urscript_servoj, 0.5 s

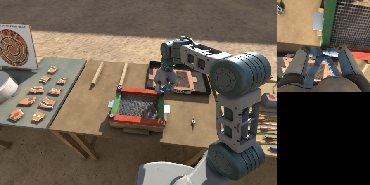R joints 39 -72 24 91 0 65 -21, 537 120 108, 0 1 -100, 59 81 1, 14, tips 0 -16 155, 17 0 155, 0 17 155, -16 0 155. Torso joints 520. Base. Head 9 50. Camera 16 175 688, 64 10 -77, 16 -99 0
servoj([0.6882, -1.2609, 0.4151, 1.5899, -0.0040, 1.1295, -0.3660])
rq_move(233)
set_thumb([0.000, -0.016, 0.155])
set_index([0.017, 0.000, 0.155])
set_middle([0.000, 0.017, 0.155])
set_ring([-0.016, 0.000, 0.155])
set_torso([0.520])
set_base([0.000, 0.000, 0.0000])
set_head([0.1562, 0.8722])

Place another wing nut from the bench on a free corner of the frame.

servoj([0.6892, -1.2617, 0.4141, 1.5911, -0.0041, 1.1305, -0.3659])
rq_move(170)
set_thumb([0.000, -0.037, 0.157])
set_index([0.038, 0.000, 0.157])
set_middle([0.000, 0.039, 0.156])
set_ring([-0.038, 0.000, 0.157])
set_base([0.000, 0.000, -0.0001])
